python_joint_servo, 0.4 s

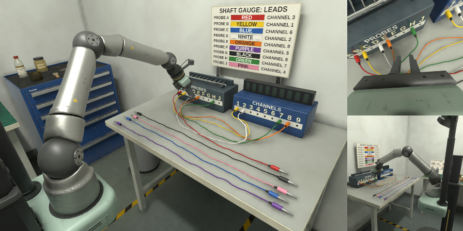R joints -40 44 -44 84 23 35 18, 718 91 115, 47 -18 -86, -36 -93 -1, 22. Torso joints 411. Base. Camera -68 -597 557, 60 64 -47, 70 -71 -7
arm.servo_j([-0.704, 0.776, -0.764, 1.467, 0.396, 0.614, 0.319])
arm.gripper.move(0.022)
torso.move(0.411)
base.move(0.000, 0.000, 0.000)

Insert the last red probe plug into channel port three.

arm.servo_j([-0.685, 0.763, -0.888, 1.578, 0.419, 0.616, 0.407])
torso.move(0.409)
